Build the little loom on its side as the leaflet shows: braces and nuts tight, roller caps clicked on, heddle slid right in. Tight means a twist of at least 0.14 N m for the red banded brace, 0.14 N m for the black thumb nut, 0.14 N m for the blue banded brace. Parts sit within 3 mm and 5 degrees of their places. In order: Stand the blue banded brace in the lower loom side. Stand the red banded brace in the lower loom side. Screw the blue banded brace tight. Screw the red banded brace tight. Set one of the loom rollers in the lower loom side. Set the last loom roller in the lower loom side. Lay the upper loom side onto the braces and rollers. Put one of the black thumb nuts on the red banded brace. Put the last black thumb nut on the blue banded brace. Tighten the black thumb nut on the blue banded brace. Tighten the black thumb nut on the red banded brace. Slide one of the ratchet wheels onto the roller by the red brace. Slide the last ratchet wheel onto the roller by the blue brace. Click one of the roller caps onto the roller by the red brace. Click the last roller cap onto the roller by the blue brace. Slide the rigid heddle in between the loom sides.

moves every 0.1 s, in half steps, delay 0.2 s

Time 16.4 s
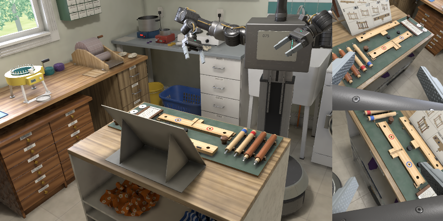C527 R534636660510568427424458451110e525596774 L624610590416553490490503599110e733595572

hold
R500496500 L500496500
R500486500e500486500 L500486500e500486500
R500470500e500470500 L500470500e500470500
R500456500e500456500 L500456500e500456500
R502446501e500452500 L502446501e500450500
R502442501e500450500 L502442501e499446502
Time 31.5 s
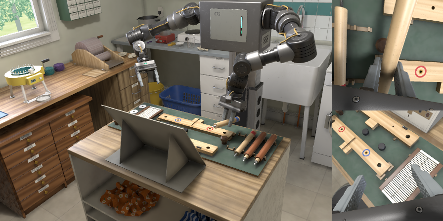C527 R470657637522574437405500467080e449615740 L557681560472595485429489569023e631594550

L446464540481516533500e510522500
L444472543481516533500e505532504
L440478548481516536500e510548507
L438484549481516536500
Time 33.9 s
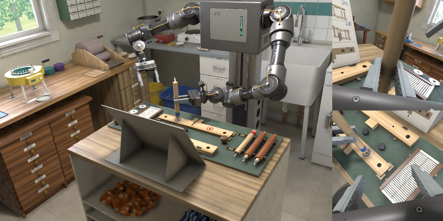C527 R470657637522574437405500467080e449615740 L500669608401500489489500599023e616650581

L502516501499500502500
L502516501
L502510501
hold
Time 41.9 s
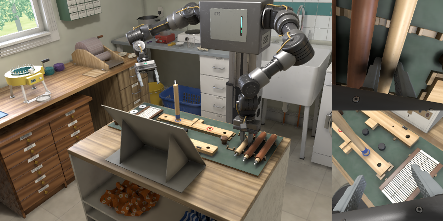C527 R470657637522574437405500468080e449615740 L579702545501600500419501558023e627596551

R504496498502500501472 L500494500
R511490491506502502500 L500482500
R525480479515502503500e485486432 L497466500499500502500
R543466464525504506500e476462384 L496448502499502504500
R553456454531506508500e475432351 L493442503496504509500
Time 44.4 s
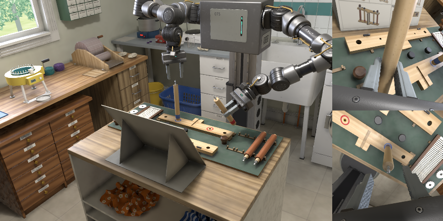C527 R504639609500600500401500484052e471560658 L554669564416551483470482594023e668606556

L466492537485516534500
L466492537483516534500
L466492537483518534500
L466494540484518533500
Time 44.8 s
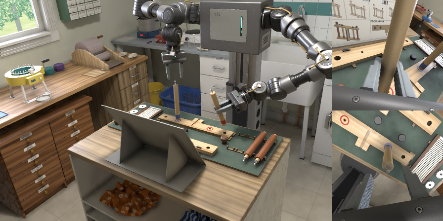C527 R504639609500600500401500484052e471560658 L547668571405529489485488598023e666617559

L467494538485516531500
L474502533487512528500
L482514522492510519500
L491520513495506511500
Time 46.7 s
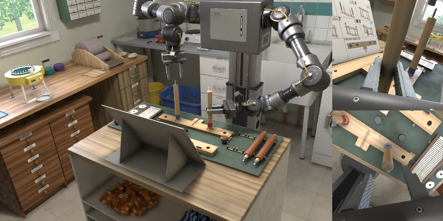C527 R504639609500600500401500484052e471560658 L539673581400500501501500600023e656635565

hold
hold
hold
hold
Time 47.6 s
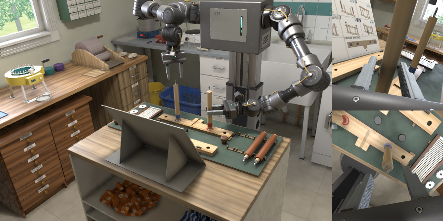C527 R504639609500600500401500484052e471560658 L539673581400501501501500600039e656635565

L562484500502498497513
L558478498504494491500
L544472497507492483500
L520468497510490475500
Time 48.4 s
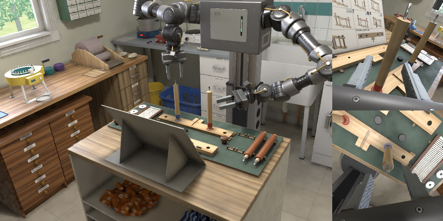C527 R504639609500600500401500484052e471560658 L552665580402519494492492599052e670623563

L501462498515486466500
L500462500516486465500
L500462500516486465500
L500462500515486466500
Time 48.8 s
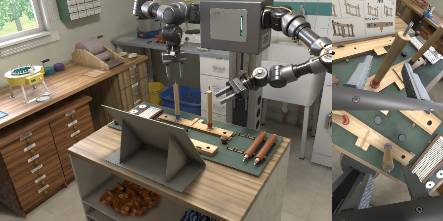C527 R504639609500600500401500484052e471560658 L552657580410541487479485597052e668611558

L500464500515486466500
L503462500515484466500e384328483
L504462498514484463500
L504462498514484463500
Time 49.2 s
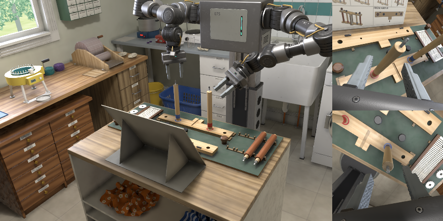C527 R504639609500600500401500484052e471560658 L552650580423561484466481592052e657589551

L504464498515484462500
L504466498515482462500
L502470501515484462500
L493478503514484463500
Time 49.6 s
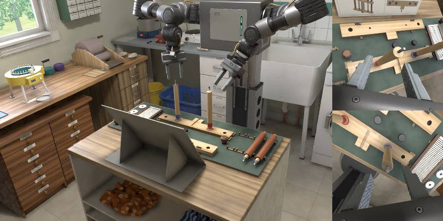C527 R504639609500600500401500484052e471560658 L553642579441579484452482586052e636557553

L488484503516484465500
L480494503516484465500e430458538
L475500504516486465500
L470504503515486466500
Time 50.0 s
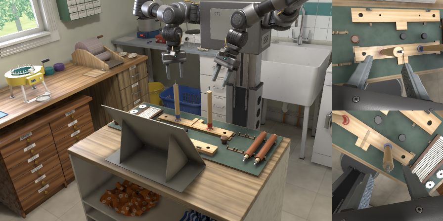C527 R504639609500600500401500484052e471560658 L552638580463592487439486578052e623541561

L469504505515484466500
L471504506513484468500
L474504506514486471500
L479504505511490478500
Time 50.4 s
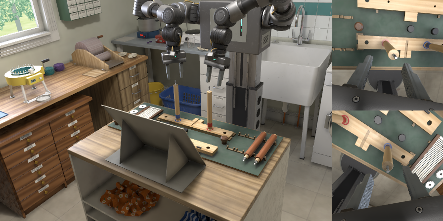C527 R504639609500600500401500484052e471560658 L546639580486599494429494570052e609538568

L486502502505494486500
L494500501502498494500
hold
hold
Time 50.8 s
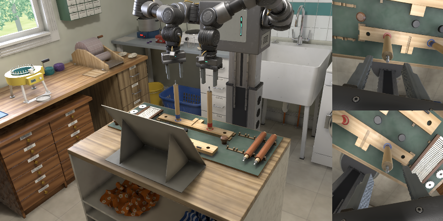C527 R504639609500600500401500484052e471560658 L542639581500600500424500565052e598540573

L500500500500500500500
hold
hold
R500500500500484500500e507480500 L500500500500456500500
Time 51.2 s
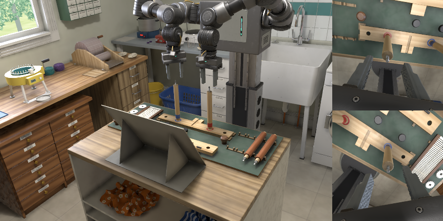C527 R504639609500600500401500484052e471560658 L542639581500600500424500565052e597540573

R500500500500466500500e513462502 L501500498500414500500
R503498500500456500500e519448504 L503500500500388500500
R503498500500454500500e521448505 L503500500500386500500
R500498500500454500500 L502500501500388500500
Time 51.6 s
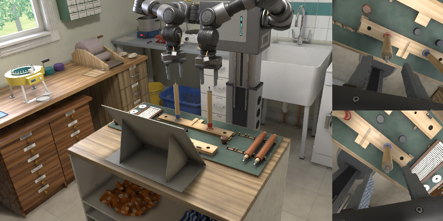C527 R504639609500600500405500470052e472556659 L542639581500600500406500534052e597541572

R499500502500456500500 L500500500498388499500e501516491
R499500502500456500500 L499500502498386499500
R499502502500458500500 L497500500500392500500
R500504500500468500500 L500506500500426500500
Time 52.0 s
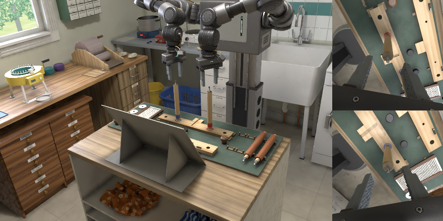C527 R504639609500600500418500442052e475549659 L542639581500600500409500459052e598545569

R501512498500478500500 L503514500500460500500
R501524498500480500500 L502524501500476500500
R500536500500476500500 L500536500500474500500
R499544502500470500500 L498544499500470500500e490528493
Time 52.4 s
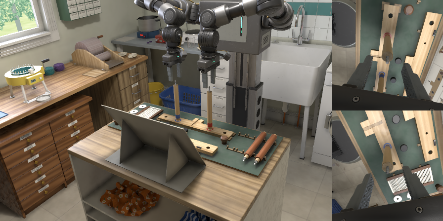C527 R504641609500600500432500427052e475549659 L542641581500600500436500423052e598549567

R500548500500466500500 L498546499500468500500
R500546500500466500500 L500546500500468500500
R500542500500470500500 L502542501500470500500
R500530500500478500500 L502532501500476500500
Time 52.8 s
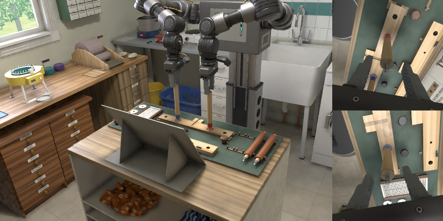C527 R504650609500600500449500414052e475553657 L542649581500600500453500412052e597554566

R500522500500486500500 L500520500500484500500
R500510500 L499510502
hold
hold
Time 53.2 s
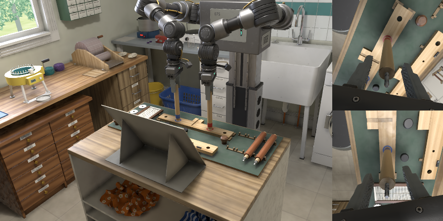C527 R504655609500600500461500408052e475557655 L542655581500600500467500406052e595560565

hold
R500498500500500500460 L500498500500500500460
R500500500500498500460 L501500498500500500460
R500500500500500500460 L500500500500500500460
R502500501500500500460 L500500500500500500460
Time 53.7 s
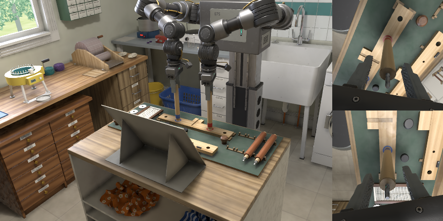C527 R504655609500600500461500408052e475557655 L542655581500600500467500406052e595560565

L500498500500500500465
hold
hold
hold
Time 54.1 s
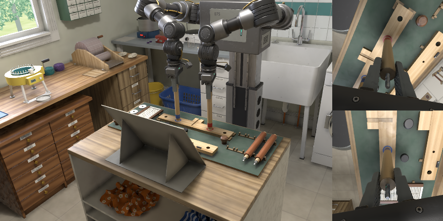C527 R504655609500600500462500408023e475557655 L542655581500600500467500406023e595560565

R500500500500524500500 L500500500500524500500
R500500500500568500500 L500500500500568500500
R500500500500606500500 L500500500500606500500e495476511
R500500500500622500500 L500500500500622500500
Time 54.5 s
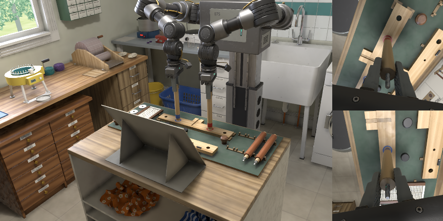C527 R504655609500600500452500412023e475558655 L542655581500600500458500409023e595560565

R500500500500624500500 L500500500500624500500
R500500500500622500500e493512503 L500500500500622500500
R500500500500622500500e500500500 L500500500500622500500
R500500500499624502500 L500500500500624500500
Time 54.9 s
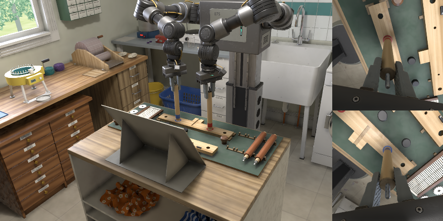C527 R504655609500600500404500474023e473562655 L542656581500600500405500468023e594556567

R502500501499622502500e500498500 L500500500499622502500e492472519
R500500500499622502500 L500500500500622500500e493480513
R500500500500622500500e500496500 L500500500500622500500e495494506
R498500499500624500500e500496500 L500500500500624500500e500502500
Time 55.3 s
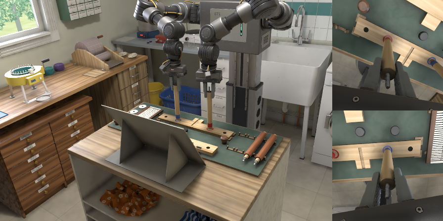C527 R504655609500600500415500553023e472563656 L542656581500600500412500548023e593552569

R500500500500624500500 L500500500500624500500e501502498
R500500500499622502500e500498500 L500500500500622500500
R500500500499624502500e500498500 L500500500500624500500e501502498
R500500500500624500500 L500500500500624500500
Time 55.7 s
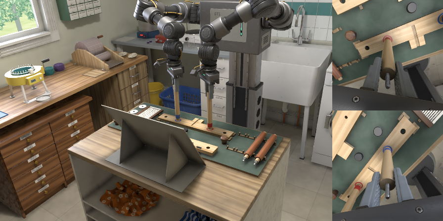C527 R504656609500600500483500599023e472563656 L542656581500600500477500597023e593551570

R500500500500624500500e502498501 L500500500500622500500e500506497
R500500500500622500500 L498500499500622500500
R500500500500622500500e503496500 L500500500500624500500e500500500
R500500500500622500500e503496500 L500500500500624500500e500500500
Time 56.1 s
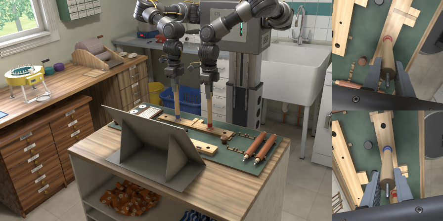C527 R504656609500600500562500578023e472563656 L542656581500600500557500582023e592550570

R500500500500624500500 L500500500500624500500
R500500500500624500500 L500500500500624500500
R500500500500600500500e494516501 L500500500500598500500
R500500500500556500500 L500500500500554500500
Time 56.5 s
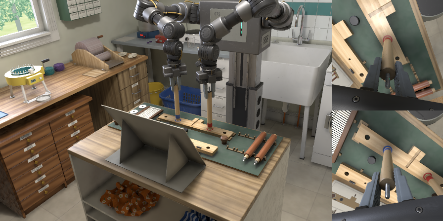C527 R504656609500600500600500508023e472563656 L542656581500600500599500513023e592550570

hold
hold
L500500500500500500500
R500500500500500500529 L500500500500500500529
